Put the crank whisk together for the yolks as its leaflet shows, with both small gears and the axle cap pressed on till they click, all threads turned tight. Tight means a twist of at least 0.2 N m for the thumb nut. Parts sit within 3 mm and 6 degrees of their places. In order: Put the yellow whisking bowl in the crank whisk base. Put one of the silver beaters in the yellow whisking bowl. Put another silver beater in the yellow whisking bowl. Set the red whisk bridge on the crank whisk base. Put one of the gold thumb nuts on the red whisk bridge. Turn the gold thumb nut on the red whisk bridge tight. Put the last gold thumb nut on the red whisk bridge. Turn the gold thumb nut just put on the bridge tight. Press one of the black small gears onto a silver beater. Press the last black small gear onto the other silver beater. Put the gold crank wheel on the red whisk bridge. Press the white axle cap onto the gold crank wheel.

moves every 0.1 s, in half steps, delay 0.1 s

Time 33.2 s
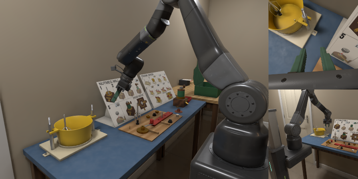C512 R475561471449586503505500600030e540443414

R613498572502504499500
R604502565502508499500
R591506557500510500500
R563514540499508498500
R534518523501506497500
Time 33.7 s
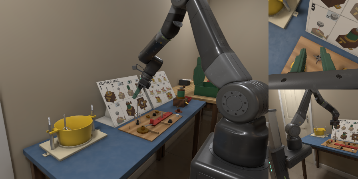C512 R502562489449586505510501599030e553443424

R513512508
hold
hold
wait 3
R499500496
hold
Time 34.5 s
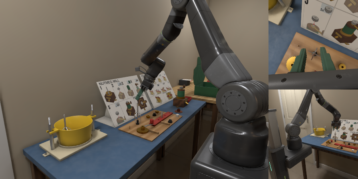C512 R505564491451587506512500599030e554444427

R499498496
hold
hold
hold
R501508497501500502500
R501520497
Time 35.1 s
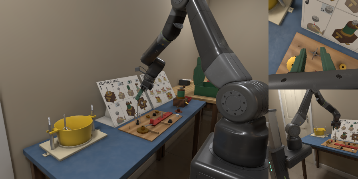C512 R505564491451587506512500599030e554444426

R502532499
R502538499
R501540497
R501538497
R502532499
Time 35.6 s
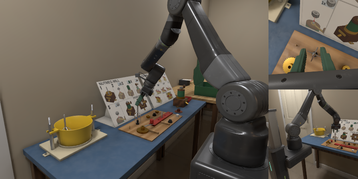C512 R505574491450586506512500599030e551448431

R502524499
R501512497
R501502497
hold
R501498497500500500470
hold
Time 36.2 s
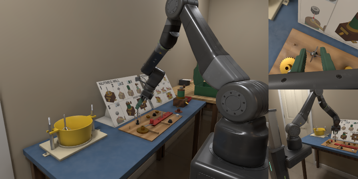C512 R505578491450586506512500599030e550451434

hold
hold
hold
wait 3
R502482499
R501466497
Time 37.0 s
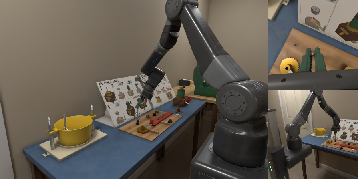C512 R505578491450586506512500599007e550451434

R501456497
R497456495
R481454486500498500500
R461454473500494500500
R436450458500490500500
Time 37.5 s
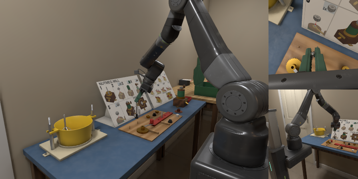C512 R502567489450586505511500599007e552446428

R420446448500488500500
R408442441501488502500
R404444439501490502500
R407444440
R407446440
